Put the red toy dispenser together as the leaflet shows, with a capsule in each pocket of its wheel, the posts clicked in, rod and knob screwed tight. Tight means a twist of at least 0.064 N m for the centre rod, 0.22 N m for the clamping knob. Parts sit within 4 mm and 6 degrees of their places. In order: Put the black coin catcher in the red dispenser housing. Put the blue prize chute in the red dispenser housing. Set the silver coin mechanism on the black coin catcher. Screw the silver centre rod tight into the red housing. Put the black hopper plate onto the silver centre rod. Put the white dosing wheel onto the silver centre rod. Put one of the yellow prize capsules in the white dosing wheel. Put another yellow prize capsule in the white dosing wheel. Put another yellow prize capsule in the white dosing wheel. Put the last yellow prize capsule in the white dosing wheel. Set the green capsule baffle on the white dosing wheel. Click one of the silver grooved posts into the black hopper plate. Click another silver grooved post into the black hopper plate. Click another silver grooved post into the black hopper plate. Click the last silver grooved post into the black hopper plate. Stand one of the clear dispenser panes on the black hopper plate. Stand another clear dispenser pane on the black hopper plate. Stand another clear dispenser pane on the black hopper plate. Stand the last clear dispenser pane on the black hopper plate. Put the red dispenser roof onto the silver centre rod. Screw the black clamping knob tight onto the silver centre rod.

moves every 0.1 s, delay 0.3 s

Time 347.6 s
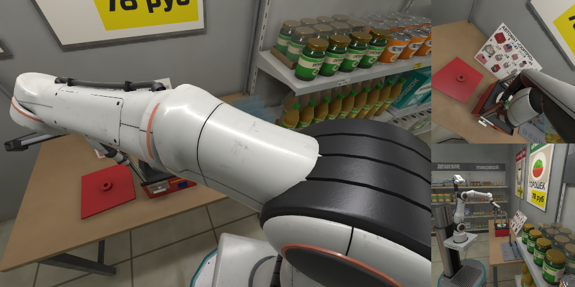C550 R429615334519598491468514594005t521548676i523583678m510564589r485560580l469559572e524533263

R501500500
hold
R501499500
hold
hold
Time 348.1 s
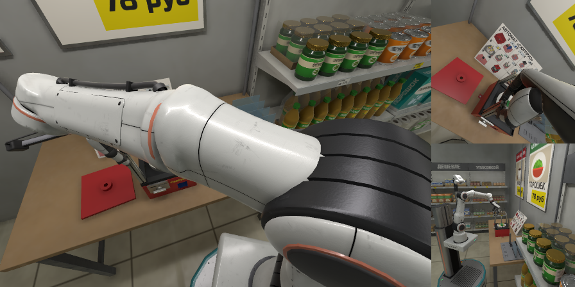C550 R429616334518598491468514594005t521548676i523583678m510564589r485560580l469559572e524533263

R501499500
R501501500
R500503501501502499500
R499504501502502499500
R499503500
R499502500
R498501502
R499500501500500501500
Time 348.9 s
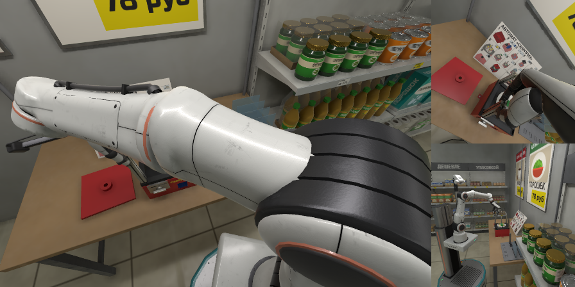C550 R428617335519598493470513594005t521548676i523583678m510564589r485560580l469559572e523533264

R503500498501500503500
R507499497502500504500
R507499497502501504500
R507500497502501504500
R507500497502500504500
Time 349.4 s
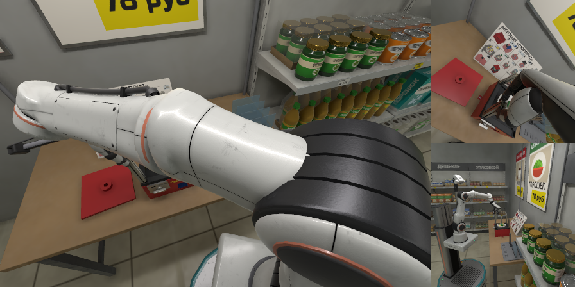C550 R428618335517598494469511595005t521548676i523583678m510564589r485560580l469559572e525533262

R507499497502500504500
R507499497502500504500
R507500497502500504500
R506500497502500504500
R506500497502501504500
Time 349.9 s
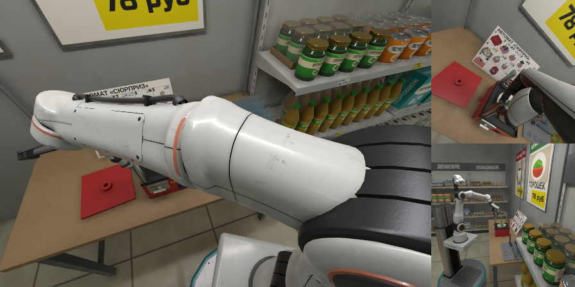C550 R431618333509600497469505595005t521548676i523583678m510564589r485560580l469559572e532531259

R506501497502501503500
R505500498501500502500
hold
hold
hold
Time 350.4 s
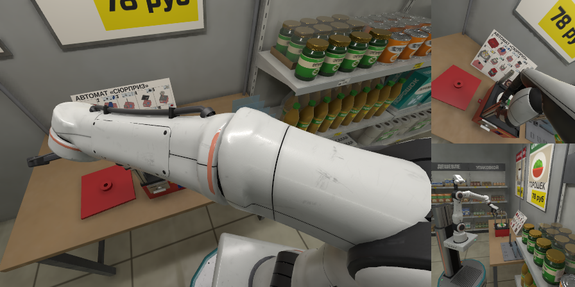C550 R433619332502600501470500595005t521548676i523583678m510564589r485560580l469559572e538530256

R501500500t503522493i503478492
R501502500t504526491i504474490
R501504500
R501504500t504526491
R501504499
